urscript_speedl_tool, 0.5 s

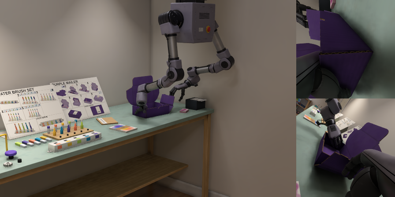R 220 601 3029, -29 95 -10, -90 -31 -32, 49, tips 15 15 124, 23 79 125, 5 79 125, -14 79 122, -35 79 109. L -76 672 2834, -57 67 48, -65 -1 -76, 4, tips 11 -38 123, 21 -56 124, 5 -58 124, -12 -59 121, -31 -60 109. Base. Camera 693, 0 19 98, 100 0 0

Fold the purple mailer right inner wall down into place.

speedl(in_tool([0.027, 0.083, 0.075, 0.01, 0.15, -0.46]), a=5) # right
rq_move(127) # right
set_thumb([0.000, 0.000, 0.000]) # right
set_index([0.000, 0.000, 0.000]) # right
set_middle([0.000, 0.000, 0.000]) # right
set_ring([0.000, 0.000, 0.000]) # right
set_little([0.000, 0.000, 0.000]) # right
speedl(in_tool([0.000, 0.000, 0.000, 0.00, 0.00, 0.00]), a=5) # left
rq_move(255) # left
set_thumb([0.000, 0.000, 0.000]) # left
set_index([0.000, 0.000, 0.000]) # left
set_middle([0.000, 0.000, 0.000]) # left
set_ring([0.000, 0.000, 0.000]) # left
set_little([0.000, 0.000, 0.000]) # left
set_base([0.000, 0.000, 0.000])
